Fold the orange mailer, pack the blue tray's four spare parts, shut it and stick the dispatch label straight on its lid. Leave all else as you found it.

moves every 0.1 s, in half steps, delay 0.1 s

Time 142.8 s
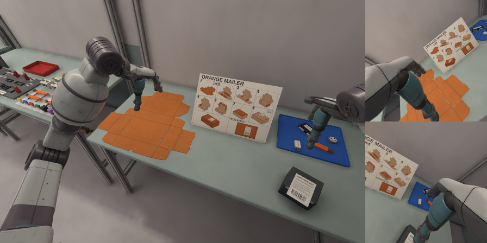C545 R607611352500600500553500585119t521486652i530630654m506630655e625602228 L460605399500600501446501416119t521513652i530370654m506370654e369630344

R500468500e496456495 L503468501e498460494
R501476502e496458493 L501474502e495464491
R500492500498500501500e498476494 L500492500498500501500e496480493
R500502500
hold
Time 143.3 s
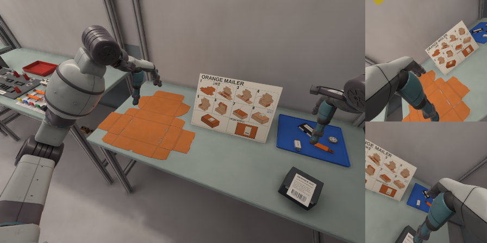C545 R607606352500600499553500585119t521486652i530630654m506630655e624591226 L460600399500600500446500416119t521513652i530370654m506370654e368622343

hold
hold
hold
B500501500
B501503501
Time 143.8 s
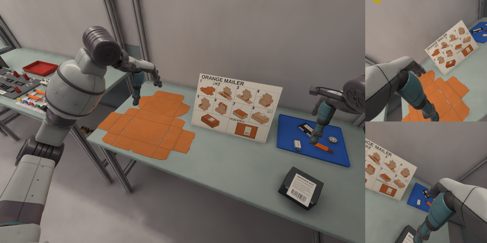C545 R607606352500600499553501585119t521486652i530630654m506630655e624592227 L460600399500600500446500416119t521513652i530370654m506370654e368622343

B502507502
B502511502
B503514503
B504517504
B504520505
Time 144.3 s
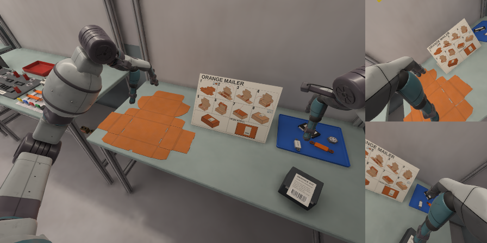C545 R602606357500600499552500585119t521486652i530630654m506630655e621592230 L455600403500600500447500415119t521513652i530370654m506370654e365622345

B505523505
B506525505
B506528506
B507531506
B507533507
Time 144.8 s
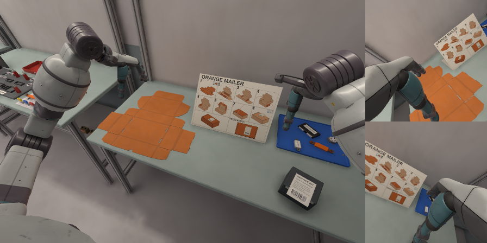C545 R589606369500600499551501586119t521486652i530630654m506630655e612591242 L441600412500600500449500414119t521513652i530370654m506370654e353622352

B508535508
B508536508
B508538508
B508539508
B509540509
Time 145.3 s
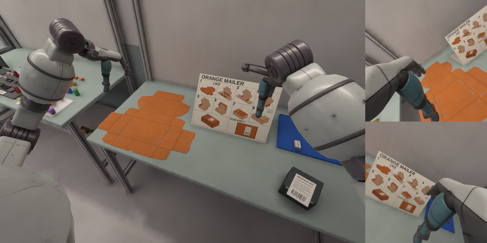C545 R571606386500600499548501588119t521486652i530630654m506630655e597591260 L421600425500600500451500413119t521513652i530370654m506370654e335622362

B509541509
B509541509
B509541509
B509541509
B509540509
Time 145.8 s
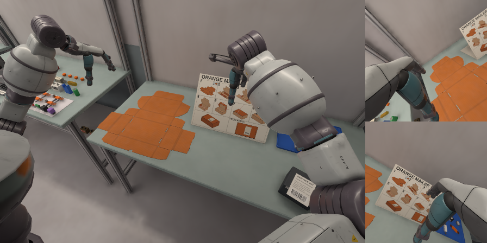C545 R549606405500600499545501589119t521486652i530630654m506630655e579591279 L398600439500600500454500411119t521513652i530370654m506370654e314622373

B508540509
B508539509
B508537508
B508535508
B508534507
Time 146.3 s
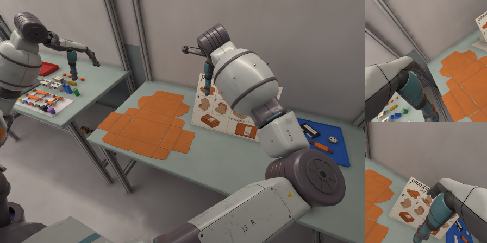C545 R527606422500600499543500590119t521486652i530630654m506630655e561591298 L375600451500600500457500410119t521513652i530370654m506370654e293622383

B507532507
L500500500 B506530506
B506527506
B506525505
B505522505
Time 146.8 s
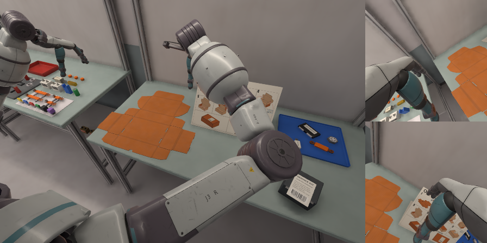C545 R510606435500600499541500591119t521486652i530630654m506630655e547591312 L358600460500600500459500409119t521513652i530370654m506370654e277622391

B504519504
B503515504
B503512503
B502509502
B501506501
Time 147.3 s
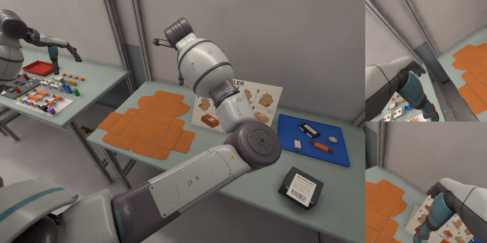C545 R501606441500600499539500592119t521486652i530630654m506630655e538591320 L348600465500600500460500408119t521513652i530370654m506370654e267622395

hold
hold
hold
R502500500
hold
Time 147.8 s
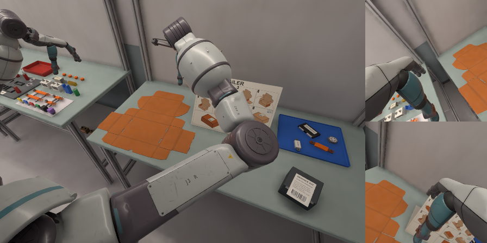C545 R500606442500600499539500592119t521486652i530630654m506630655e537591321 L347600465500600500460500408119t521513652i530370654m506370654e266622395

hold
hold
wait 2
Lt506497501i500497499m500499500
Lt542471502i502484493m500490499
Lt570435486i505467481m500473494
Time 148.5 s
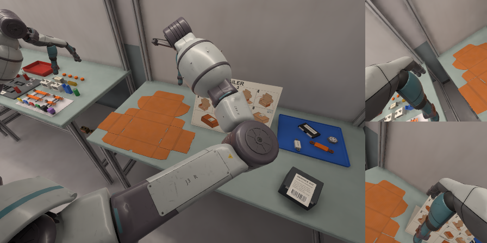C545 R500606442500600499539500592119t521486652i530630654m506630655e537591321 L347600465500600500460500408119t523513652i530370653m506370655e266622395

Lt563404461i507460470m500456482
Lt517396444i505473478m501461480
Lt483424454m501472480
Lt474461476i501494493m500486488
Lt487488494i500500499m500495495
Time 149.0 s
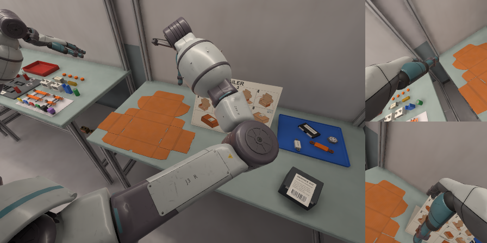C545 R500606442500600499539500592119t521486652i530630654m506630655e537591321 L347600465500600500460500408044t591387600i537328626m506317633e266622395

Lt496499501i499519511m500511508
Lt503503503i497547513m500541520
Lt503504503i497559503m500563512
Lt504504503i498544493m500560500
Lt505504502m500535494
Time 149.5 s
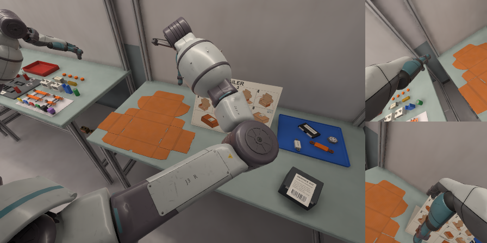C545 R500606442500600499539500592119t521486652i530630654m506630655e537591321 L347600465500600500460500408000t580378596i534377640m506356647e266622395

Lt503503501i500507496
Li500504497m500507496
Lt500501500
L502500502
L507504507
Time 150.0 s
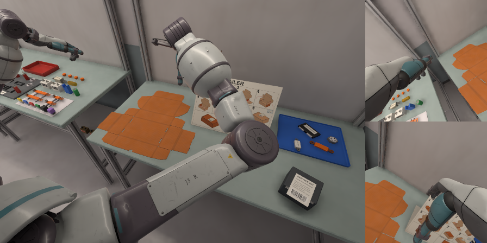C545 R500606442500600499539500592119t521486652i530630654m506630655e537591321 L347600465500600500460500408000t584382598i533399630m506394638e266622395

L517512515498500498500
L531522525495500497500e520506513
L547532537495502495500e532508519
L560542544493502495500e543510525
L576552550493502495500e554512529
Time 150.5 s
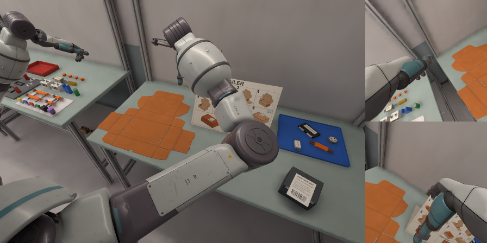C545 R500606442500600499539500592119t521486652i530630654m506630655e537591321 L353604470502600497460498408000t584382598i533399630m506395637e270623398

L591558555493502497500e562512532
L604566559493502497500e573510536
L616574559494502499500e581508537
L628580557496502501500e590506537
L637582554498502502500e596500536
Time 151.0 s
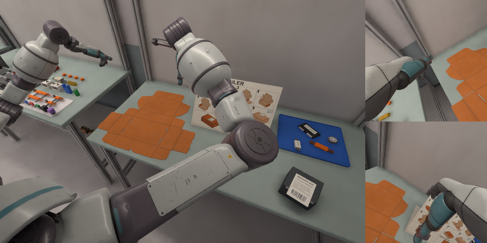C545 R500606442500600499539501592119t521486652i530630654m506630655e537592321 L377620484504599489458491410000t584382598i533399630m506395637e288625407

L642586549501502504500e599496534
L643584542503504508500e605490531
L642582536506504509500e606486528
L638578533508504511500e608482524
L629572529510504512500e605478519
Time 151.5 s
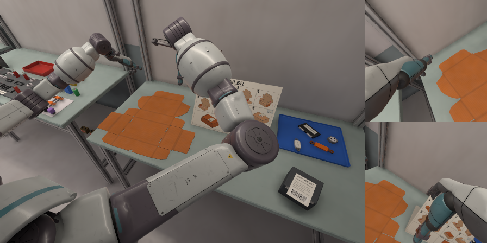C545 R500606442500600499539500592119t521486652i530630654m506630655e537591321 L413641496497599487456487411000t584382598i533399630m506395637e316623416

L620562526515506514500e602474513
L608554524517506515500e597472508
L595544522519506515500e590472505
L583532522521504515500e584470502
L571522522520504513500e573472498
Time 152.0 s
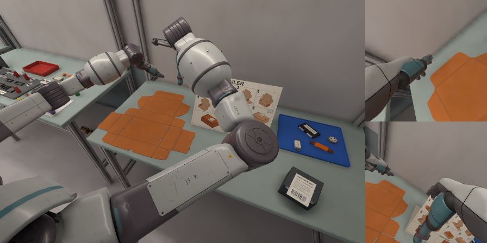C545 R500606442500600499539501592119t521486652i530630654m506630655e537591321 L442657504483599497454489412000t584382598i533399630m506395637e343615420

L560512520520504511500e564472497
L548506518518504511500e554476495
L537502516516504509500e544480495
L529500515514504508500e534484494
L520498511509504505500e524488496
